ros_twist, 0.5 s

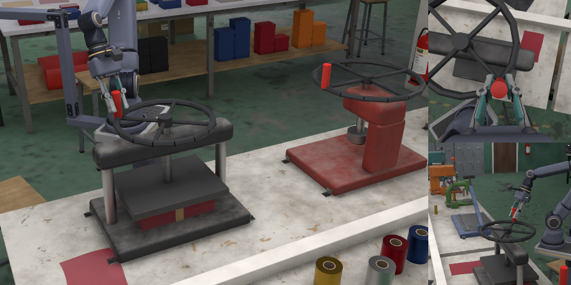R 300 79 352, 24 40 -89, 85 -53 0, 23. Camera 1454 717 934, -84 -27 -47, -31 95 1

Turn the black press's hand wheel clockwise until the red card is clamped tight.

twist: {linear: {x: -0.195, y: 0.037, z: -0.003}, angular: {x: -0.20, y: 0.09, z: 0.45}}
gripper: {position: 0.016}
